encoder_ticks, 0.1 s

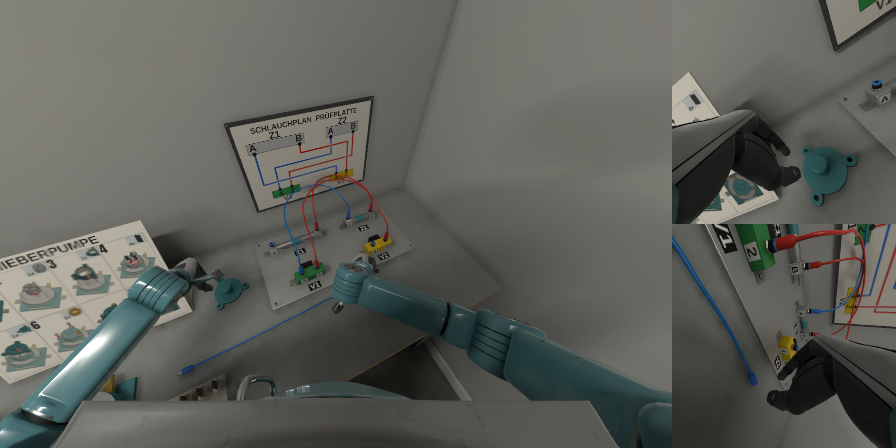R joints 33 12 -71 87 -15 -95 35, 429 -126 81, 6 -68 -74, 97 22 -13, 10, tips 15 29 124, 15 65 125, 7 44 74. L joints -8 38 -11 116 4 -72 66, 391 362 106, 9 -8 -99, -80 -60 -2, 10, tips 15 -29 124, 16 -65 125, 6 -44 74. Torso joints 493. Base. Head 0 49. Camera 100 0 688, 66 0 -75, 0 -100 0
2420,2182,1242,3039,1880,964,2442,10,15,29,124,15,65,125,7,44,74,1961,2481,1928,3364,2088,1228,2801,10,15,-29,124,16,-65,125,6,-44,74,493,0,0,2048,2048,2603

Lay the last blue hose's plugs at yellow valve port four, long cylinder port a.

2427,2170,1237,3036,1886,949,2422,11,15,29,124,15,64,125,7,44,74,1807,2466,1925,3414,1919,1336,2859,11,15,-29,124,15,-66,126,6,-44,73,493,0,0,2048,2047,2603
